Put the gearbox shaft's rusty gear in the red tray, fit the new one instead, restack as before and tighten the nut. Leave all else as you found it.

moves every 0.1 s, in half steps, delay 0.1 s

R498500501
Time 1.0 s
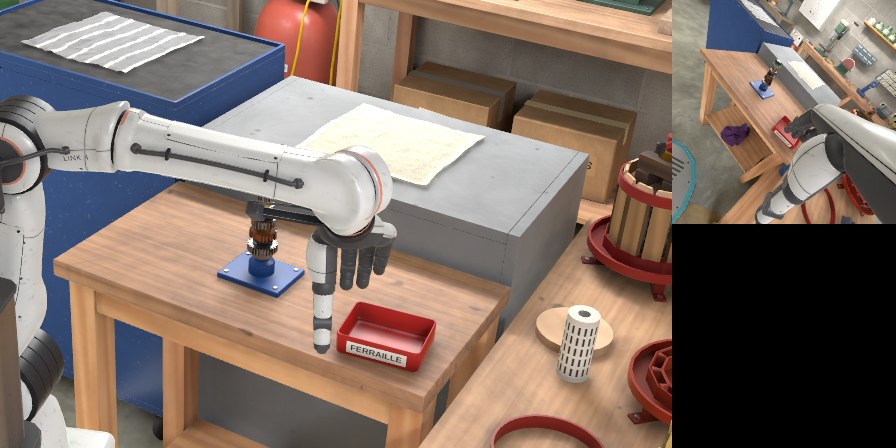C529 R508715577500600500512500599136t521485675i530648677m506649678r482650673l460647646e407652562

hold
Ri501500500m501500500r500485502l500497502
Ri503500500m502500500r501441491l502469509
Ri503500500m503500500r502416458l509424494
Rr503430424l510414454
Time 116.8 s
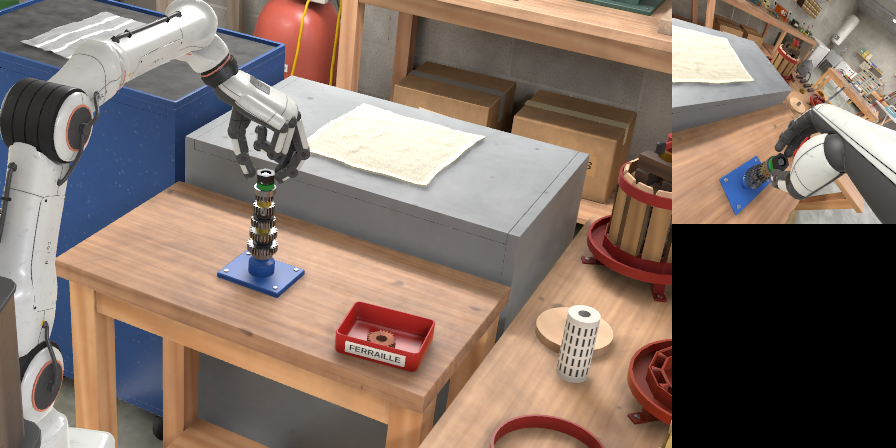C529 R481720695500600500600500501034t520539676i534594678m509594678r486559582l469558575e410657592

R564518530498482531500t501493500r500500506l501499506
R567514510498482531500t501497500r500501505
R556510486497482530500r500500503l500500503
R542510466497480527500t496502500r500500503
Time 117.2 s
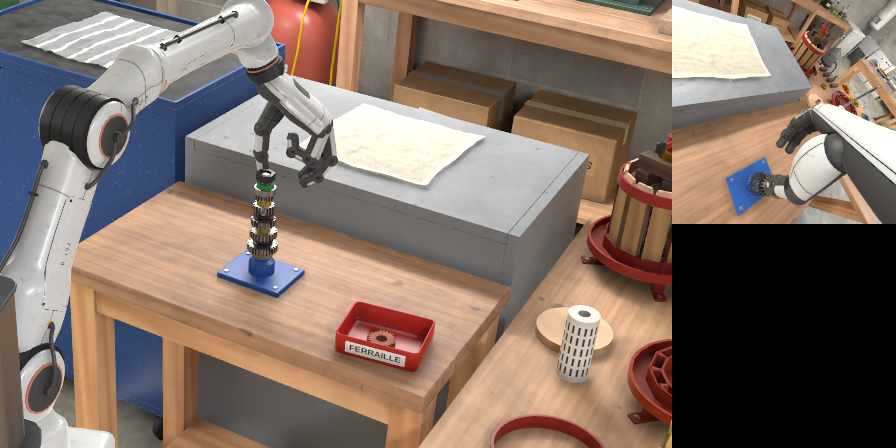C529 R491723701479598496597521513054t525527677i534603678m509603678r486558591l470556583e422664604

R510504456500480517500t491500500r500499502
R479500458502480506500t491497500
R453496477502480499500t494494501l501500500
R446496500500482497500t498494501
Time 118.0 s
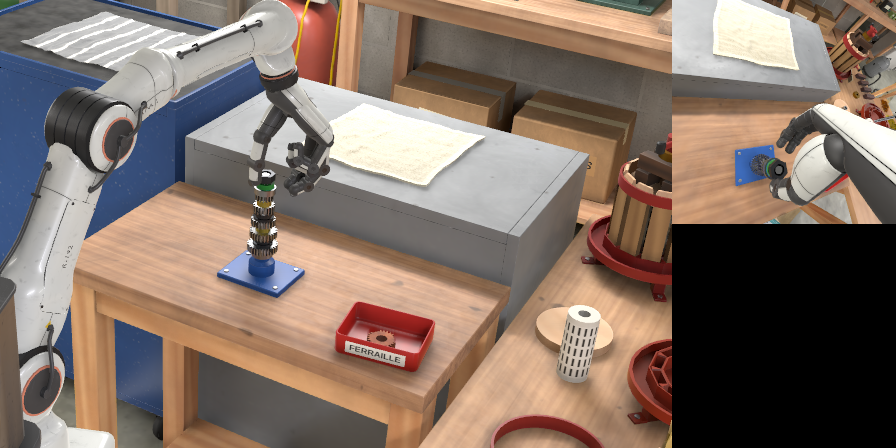C529 R485725697469594486586534538058t515523677i534603678m509603678r486557594l470555584e423663601

R535498534500482500500t504507500
R547498510501482502500t501508499
R543498483503482500500t499507499
R530498463502480499500t493506499
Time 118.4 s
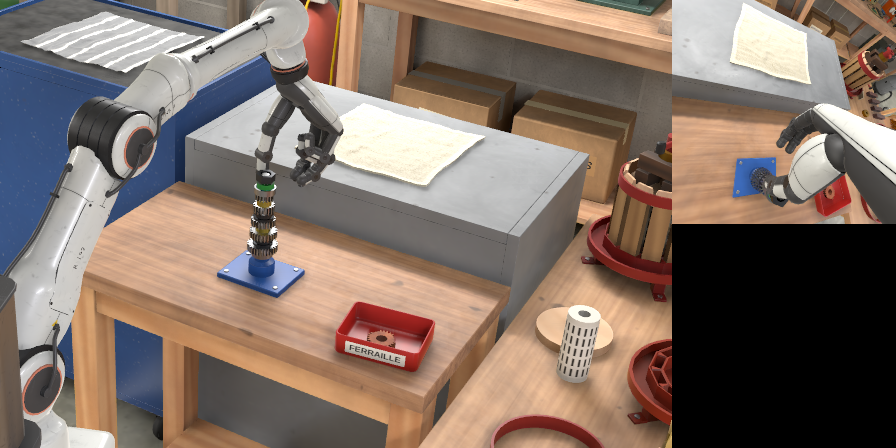C529 R490725705471594481580535549055t528527677i534603678m509603678r486557594l470555584e429670610

R501498454502480499500t492500500
R475498459502482499500t495496500
R452498476500482500500t497493501
R443498497500482500500t500492501
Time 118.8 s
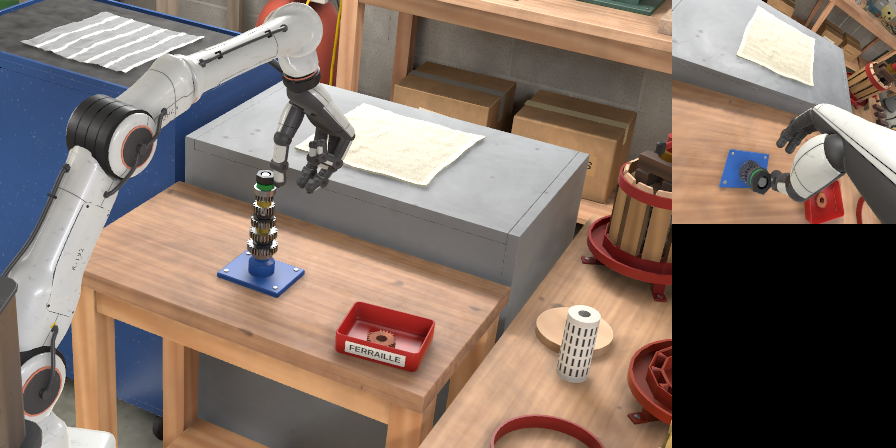C529 R492725697474594478572534560045t519536675i534603678m509603678r486557594l470555584e428666603

R446498525500482500500t504493501
R459496545500482500500t507498501
R485498554500480500500t508503501
R513498548500482500500t505507500
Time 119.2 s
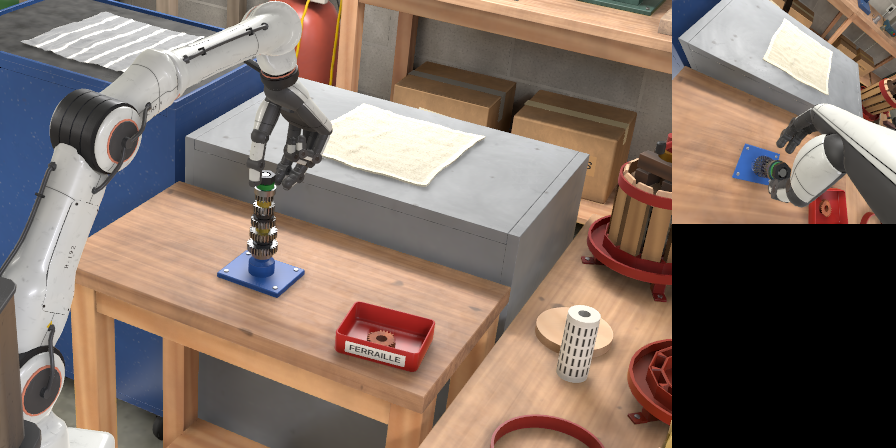C529 R482725700477594475563534570059t518522677i534603678m509603678r486557594l470555584e424665603

R534500529501482502500t502508499
R543500508501482502500t499507499
R539498481500482500500t496504499
R524498462502482499500t494500500
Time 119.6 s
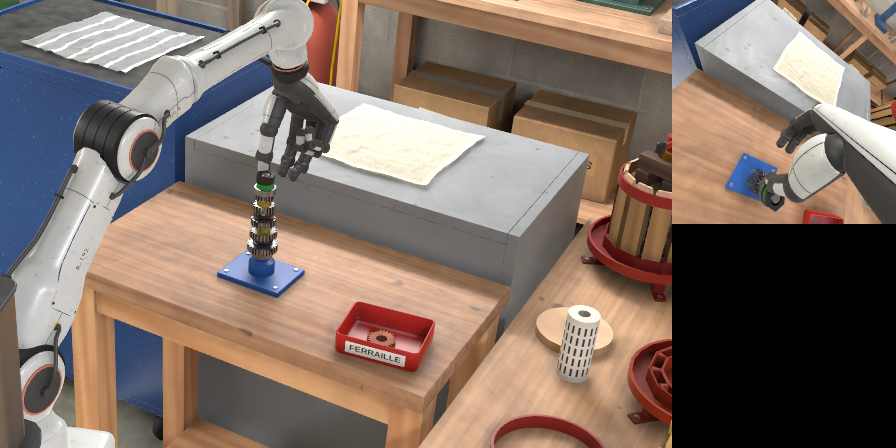C529 R487726708481594471552535578050t527532676i534603678m509603678r486557594l470555584e430672612

R498496454502480499500t495497500
R472498456501480502500t496492501
R451498474501482502500t500491501
R439498495500482500500t503491502
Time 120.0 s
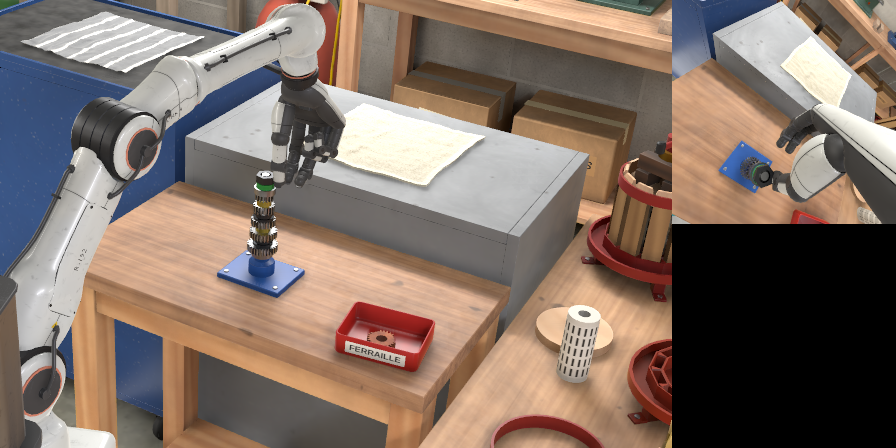C529 R489726699485594469540534585046t517536675i534603678m509603678r486557594l470555584e429668605

R442496523500482500500t506496501
R459496543500482500500t507502501
R487498550500482500500t505506500
R511500544500482500500t502508499
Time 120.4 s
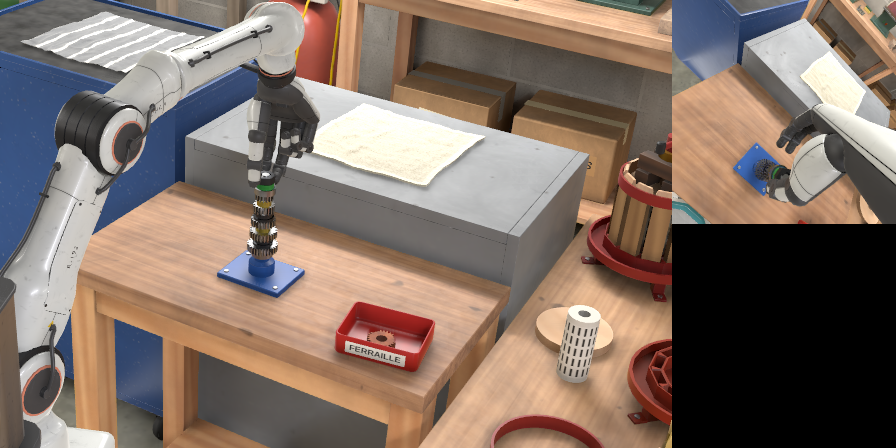C529 R479726703490594468528534590060t522522677i534603678m509603678r486557594l470555584e425666605

R532500526500482500500t499507499
R542500503500482500500t497505499
R538498477500482500500t495502500
R522498459500482500500t496498500
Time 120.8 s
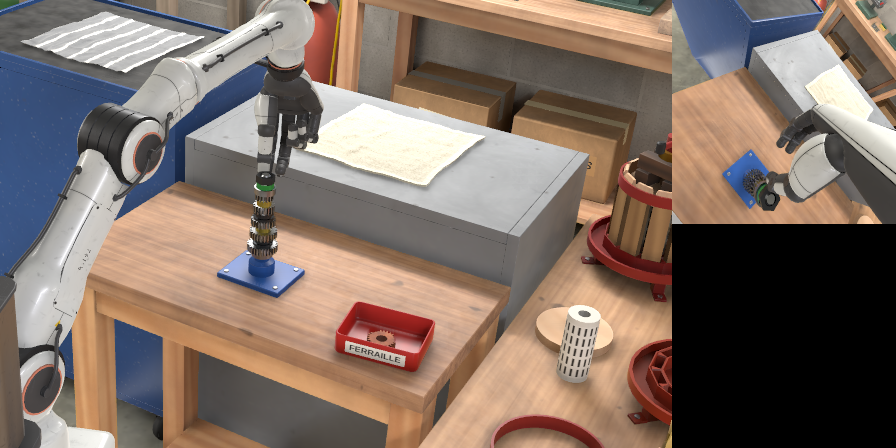C529 R484726709495594466516534593048t525533676i534603678m509603678r486557594l470555584e431674614

R498496450500480500500t496493501
R470498453501480502500t499491501
R450498470500482500500t502489502
R439496485503484500500t507493502i500496500m500497500
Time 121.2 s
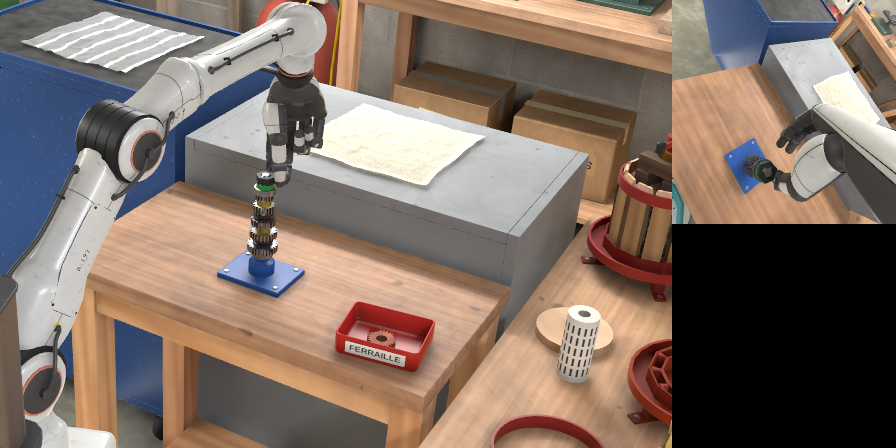C529 R485726701500594466502534594042t514540675i534603678m509603678r486557594l470555584e430669608

R446482488512492503500t514494503i500498500m500499500
R461464481525500504500t520501503i499495499m500496499r500501498l500500498
R478450474531506505500t520494504i500498500m500497500r500501500l500500501
R490450470532506503500t527492505m500497500l500500501
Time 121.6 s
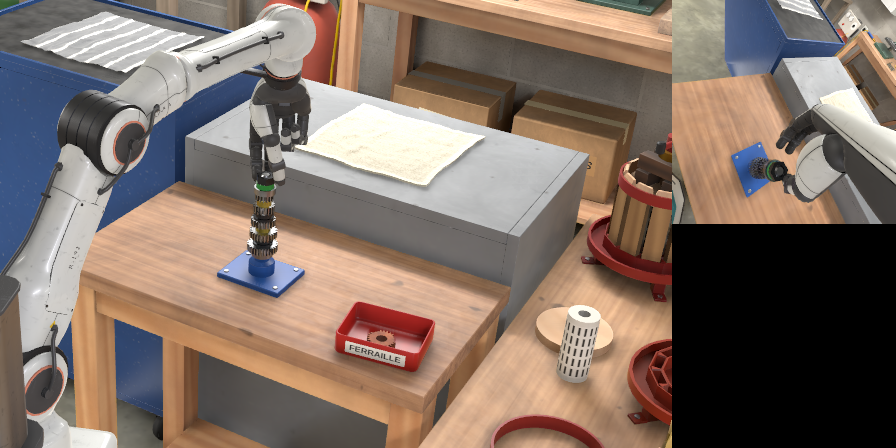C529 R480724699503597474492526596037t497542672i534600678m509601678r486557593l470555584e425663599

R504468472531504502500t522494502r500500501
R518484474528504501500t506498501
R515494484518504501500t499500500
R504496492t496501500
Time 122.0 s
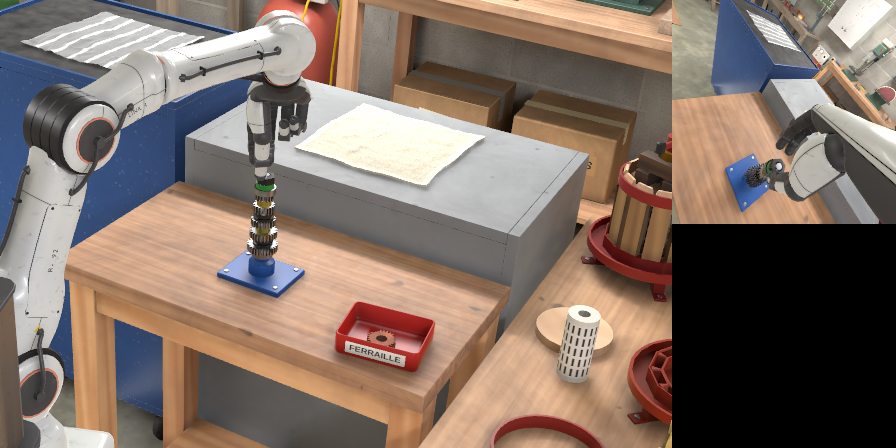C529 R480717695500600497494503600043t525534677i534598678m509598678r486557594l470555585e418656586

hold
hold
hold
hold
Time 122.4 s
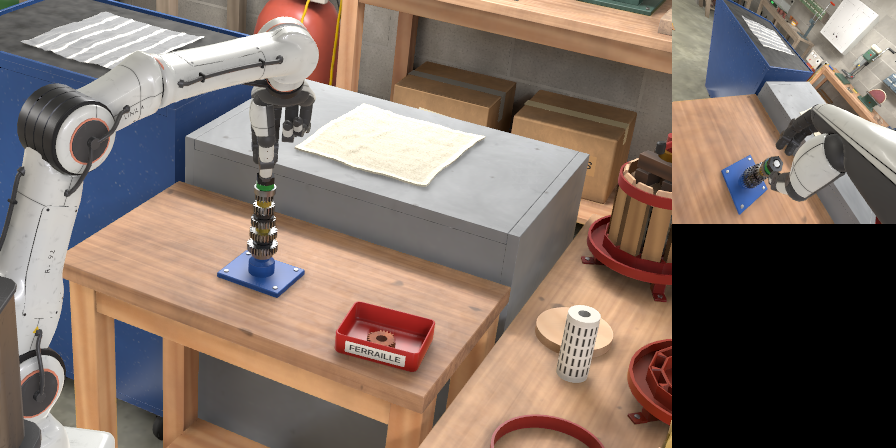C529 R481716694500600500495500600042t521534677i534598678m509598678r486557594l470555585e418656584

hold
R499498498500468500500
R499500498500438500500t500502500i500498500m500499500
R503504500500438500500t500504499i500497499l500500499
R500510500500452500500t500501500i500498500l501500500
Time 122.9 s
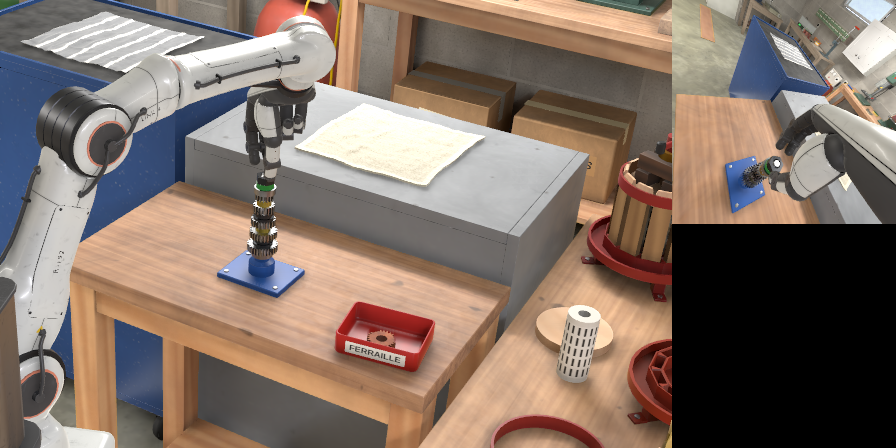C529 R481717694501600500467500594041t521536677i534597678m509598678r486557594l470555585e423658589

R499516498498460501500t500504499i500497499m500498499l501500499
R499522498498462501500t501510498i499495499m500495499r500500496l501501497
R499520498500474503500t500499500i500501500m500499500r499500500l500500501
R499516498l500500501
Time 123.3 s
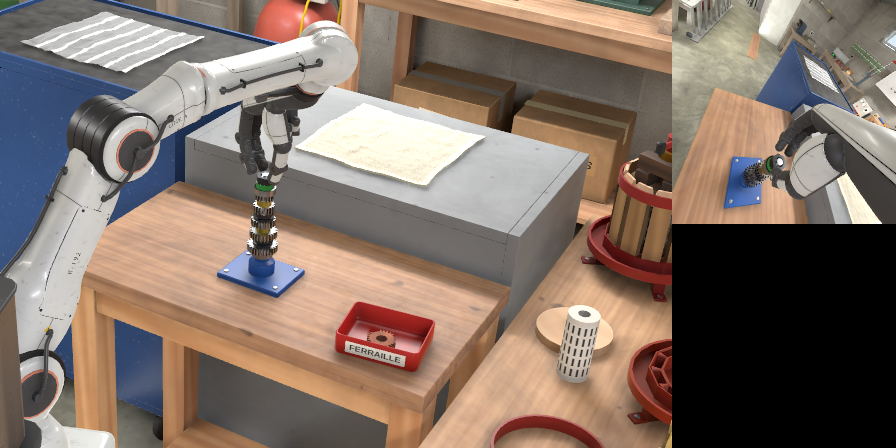C529 R481721694501600500441500581030t522542675i533593677m509594677r486557592l470556583e431664596

R499508498m500502501r500500502
hold
Rt500501500i500499500m500499500
Rt500507500i500493500m500493500
Rt500512500i500489500m500488500
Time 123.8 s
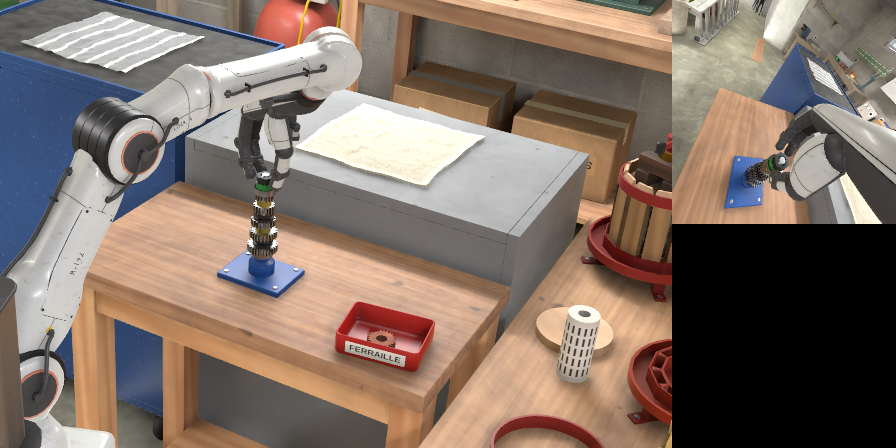C529 R481722694500600500440500580038t521537676i534596678m509596678r486557594l470556584e432665597

Rt500511500i500489500m500489500
Rt501505498i499498499m500498498r500500499l500500499
Rt502521492i498493496m499492494r500500496l500500497
Rt504536486i497486494m499485492l501500496
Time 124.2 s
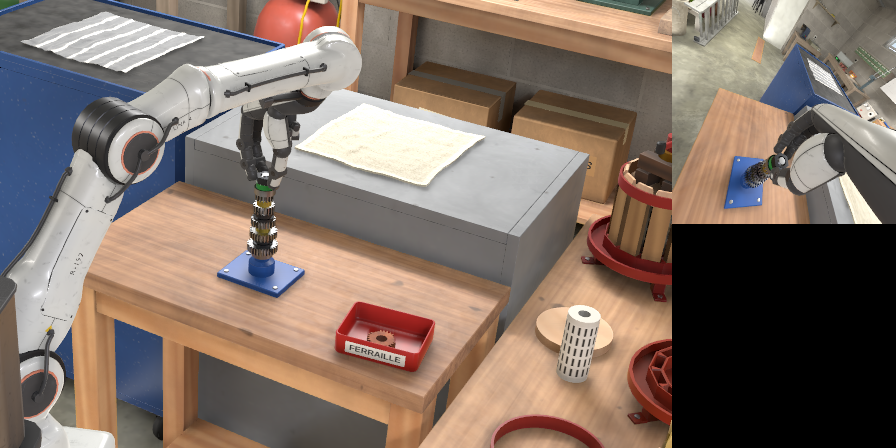C529 R481722694500600500440500580025t521542677i534588679m509589679r486557593l470556584e432665597

Rt504538485i497483494m499483492r500500496l501501496
Rt504538485i497481494m499481492r500500496l501501496
Rr500500496
Rr500501496l501501497
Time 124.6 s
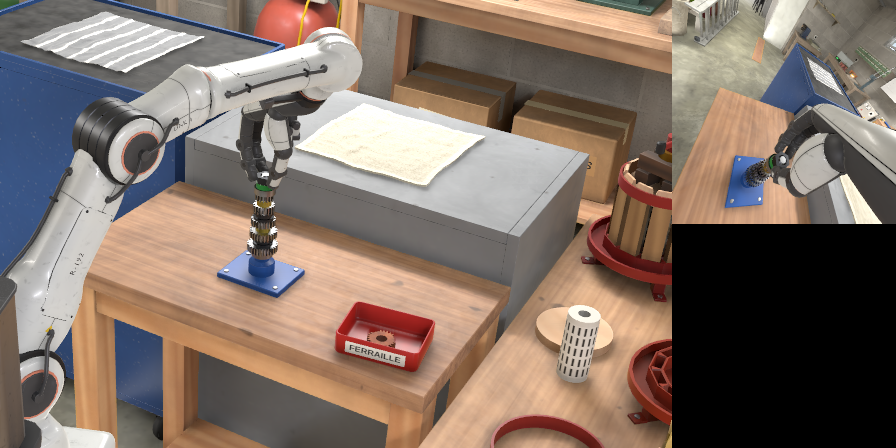C529 R481723694500600500440500580022t521545676i533589677m508589677r486557588l470557579e432665597

Rr499501496l500501497
R497496500500502500500
R497496500500528500500r499501496l500501497
R497496500502562499500
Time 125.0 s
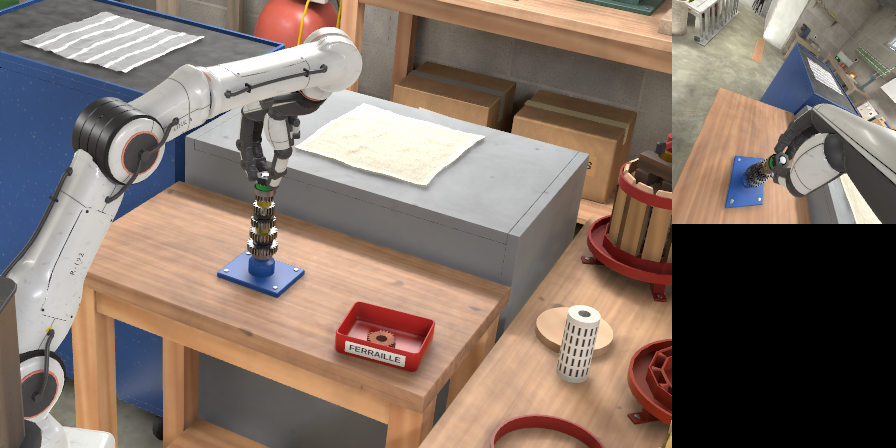C529 R481722694500600500440500580022t521545676i534588677m508588677r486558583l470558576e432665597

R499496498502578499500l500501497
R497496500502578499500t509538485m500484493r500502498
R499496498502574496500
R500496500502566496500t516537486r500502499
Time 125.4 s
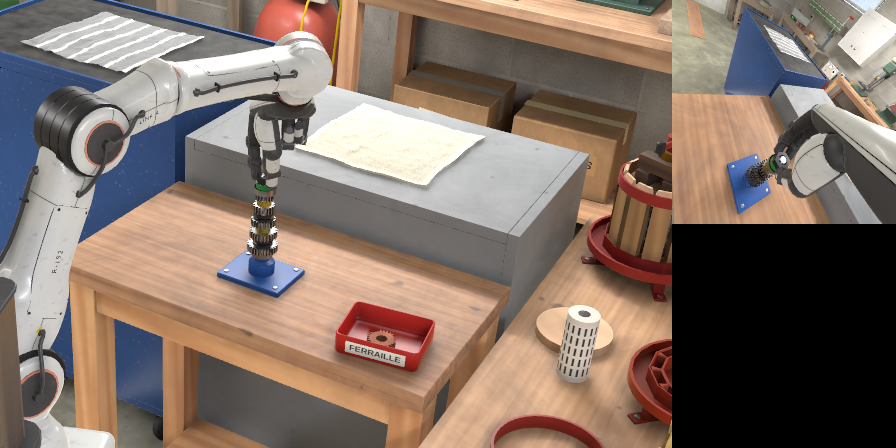C529 R480723694498600499486501599018t512546675i534585677m508587677r486559580l469559572e420657587

R502494499502564496500t520537486i497487495
R502494499500546497500t523537486m499482492
Rt527536486m499481491
Rt530536486m499480491
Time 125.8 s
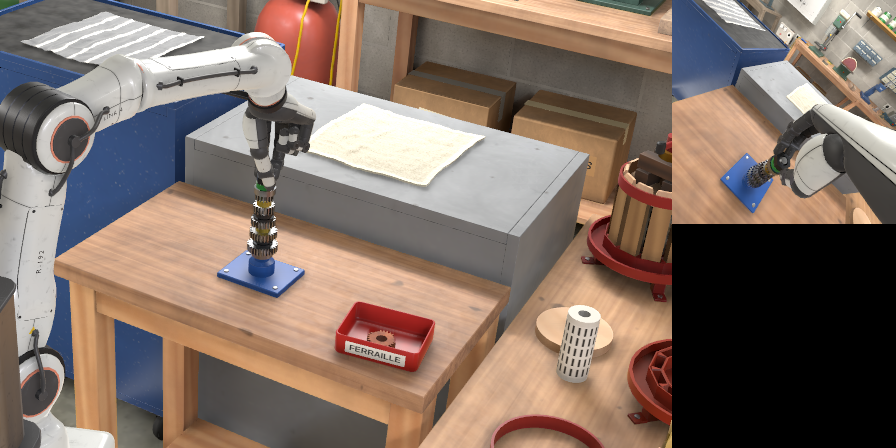C529 R480723694499600500528500596016t504548673i534582676m509589677r486561579l469559572e412654580

R503494498500504497500
Rt532537485m498480491
Rt533537485i496488495
Rt525535488i497489496m498481492
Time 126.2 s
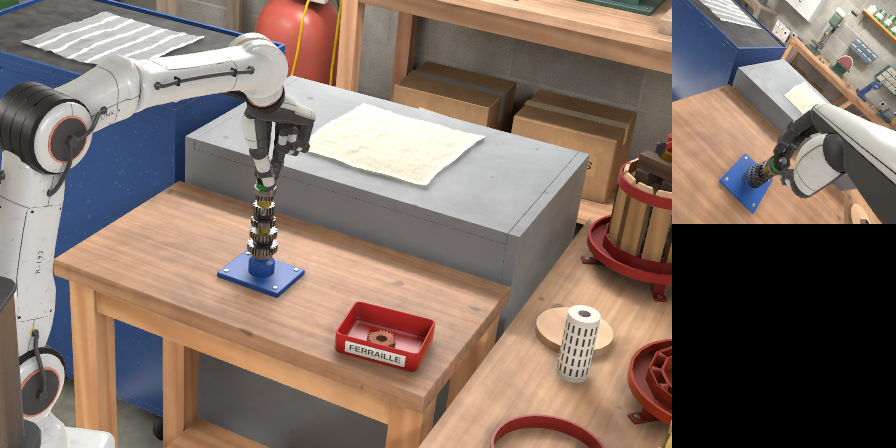C529 R480723694500600501528499596016t505548673i534582676m510589677r486561579l469559572e411654579

Rt515516497i498495498m499491497
R503492498t500499500i500501500m501500500
Rm500501500
Rt501499500i500502500m500502500
Rt501499500i500501500m500502500
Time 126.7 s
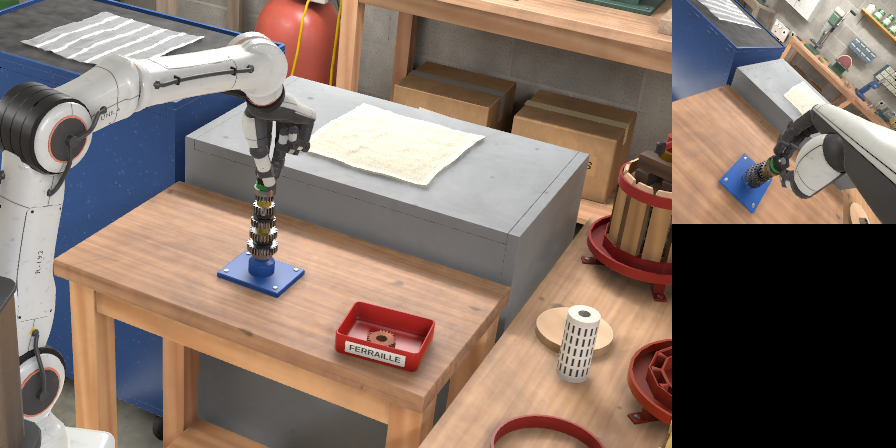C529 R480722694500600501530499596020t504546674i535585677m510590678r486561579l469559572e411654579

Rt501497500i500503500m500503500
Rt509488502i500511501m500509500r500500504l501498505
Rt514488503i500514501m499507500r500498505l500498504
Rt513493502i498512501m499504500r500497510l501497508
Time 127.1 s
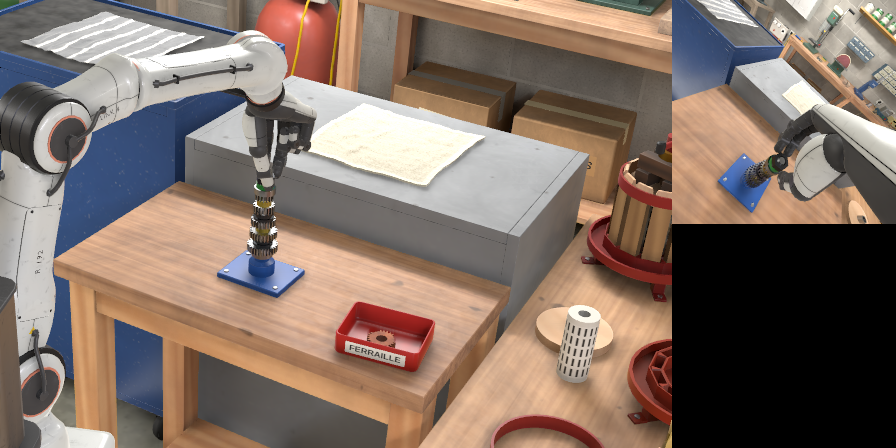C529 R481722694500600500530500595035t509539675i535593677m510597678r486560582l469558574e411654579

Ri499503500m499500500r500499506l501499504
Rt504500500r500500505
Ri500498500r500500503l500500502
Rr500500503
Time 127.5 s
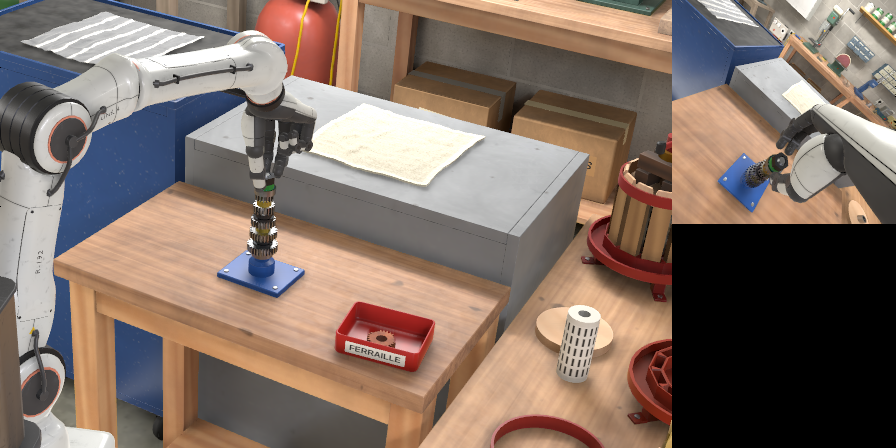C529 R481722694500600500531500595043t520534676i534599678m509598678r486558590l470556580e411654579

Rr500500503l500500502
R499500498r500499502l501500502
Rl501500503
Rr500499501
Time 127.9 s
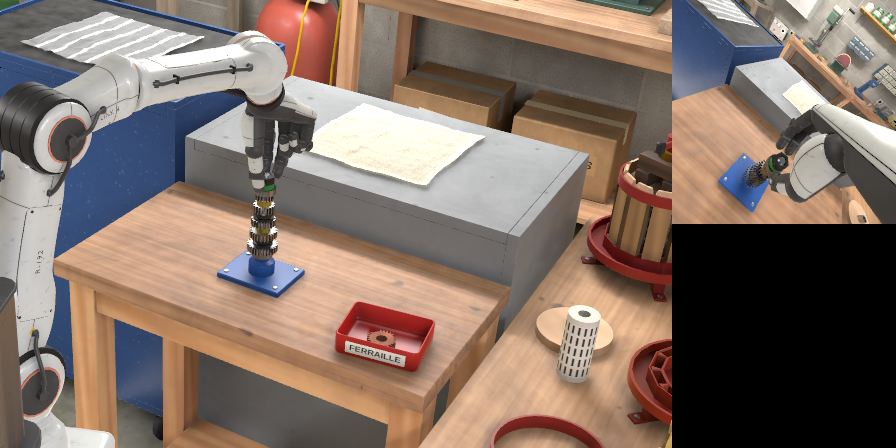C529 R480722694500600500530500595043t521534676i534599678m509598678r486558593l470556583e411654579

hold
R499494498t501495500i500505500m500505500
R499484498t501490500i500510500m500511500
R498470497t500485500i500515500m500515500
R499450496500504500500t500483500i500517500m500517500
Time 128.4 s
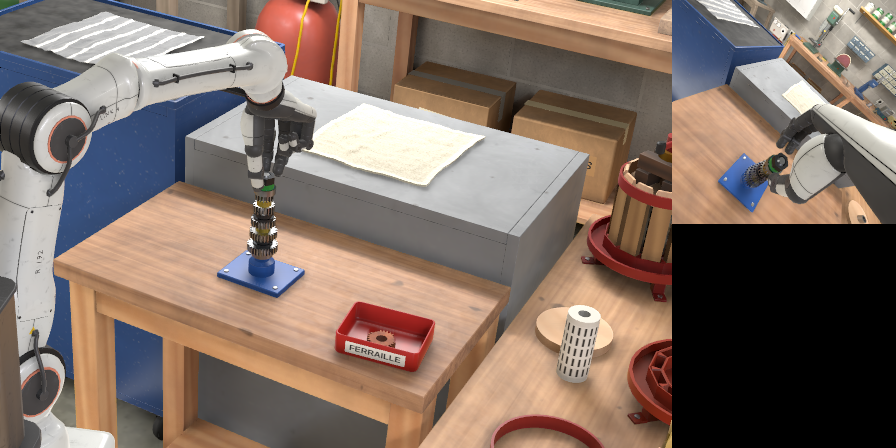C529 R480721694500600500530500595052t521530676i534603678m509604678r486557594l470556584e411654579

R502436489500508500500t500482500i500517500m500517500
R508438477500518500500t500486500i500513500m500513500
R512452469498526501500
R515468464500532500500i500503500
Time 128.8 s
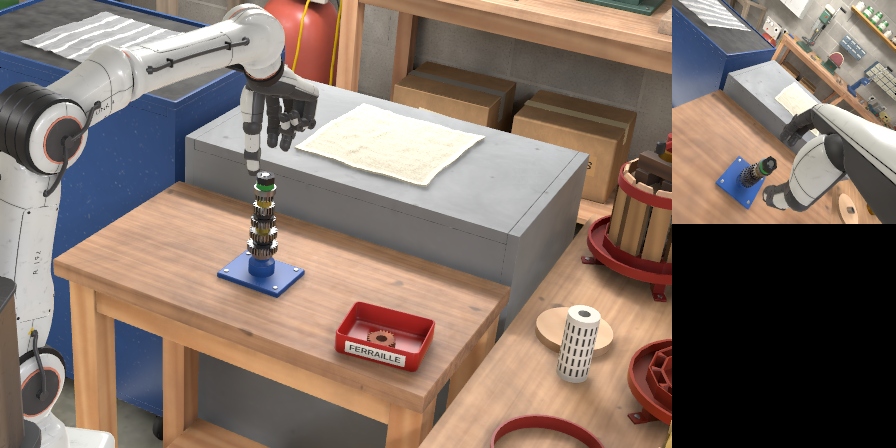C529 R481709692500600500537499593094t521509676i534624678m509625678r486557594l470556584e410653577

R516480461500534500500
R515486459500534500500
R516488458497534500500
R517490460497534500500
